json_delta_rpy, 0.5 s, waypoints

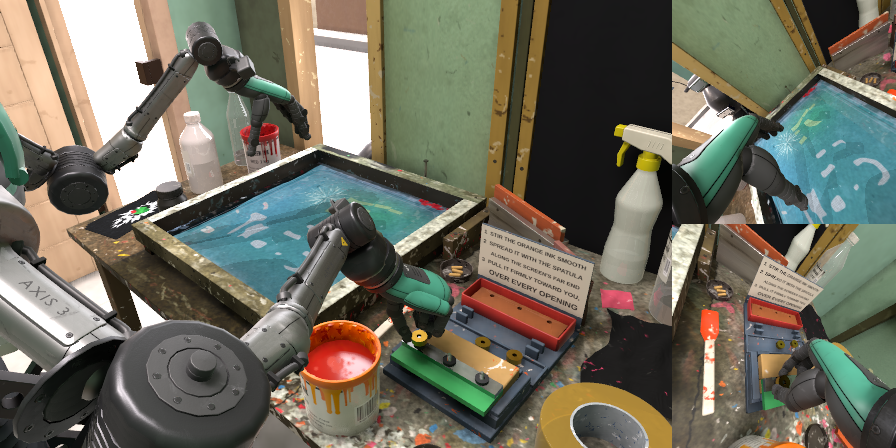R 511 -298 79, -1 2 -100, 91 -42 -2, 5, tips 17 33 124, 16 61 124, 7 45 63, -10 43 56, -22 41 51. L 556 125 234, 0 0 -100, -100 0 0, 96, tips 15 12 123, 21 -106 124, 4 -106 125, -13 -107 122, -28 -104 102. Base. Camera 118 -705 597, 48 72 -51, 81 -58 -7

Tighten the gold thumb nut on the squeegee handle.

{"right": {"position": {"x": 1.1, "y": -4.3, "z": -1.4}, "rotation": {"roll": -1.4, "pitch": 0.6, "yaw": -63.0}, "grip": 0.00, "thumb": {"thumb_x": 0.4, "thumb_y": 14.4, "thumb_z": -4.9}, "index": {"index_x": 1.0, "index_y": -11.7, "index_z": -3.3}, "middle": {"middle_x": 0.0, "middle_y": -0.5, "middle_z": 0.4}, "ring": {"ring_x": -0.5, "ring_y": -0.5, "ring_z": 0.4}, "little": {"little_x": 0.7, "little_y": -0.8, "little_z": 0.4}}, "left": {"position": {"x": 0.0, "y": -0.5, "z": 0.1}}}
